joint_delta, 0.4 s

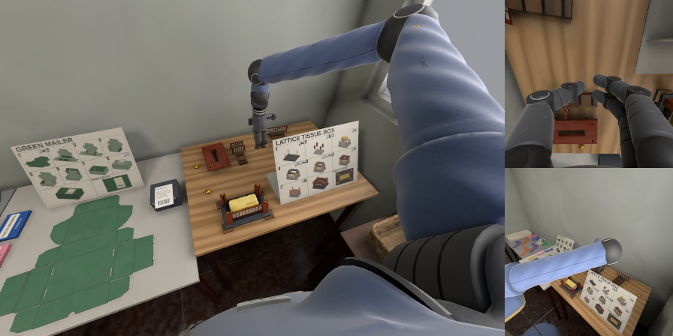R joints 103 39 -121 92 -66 8 -34, 833 -308 941, 1 0 -100, -100 8 -1, 12, tips 0 -18 177, 15 17 178, -15 17 178. Torso joints 773. Base. Head -19 48. Camera 132 -32 1587, 63 -22 -75, -33 -94 0

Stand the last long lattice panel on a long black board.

R484497478372532515412500t500500500i500500500m500500500 T501
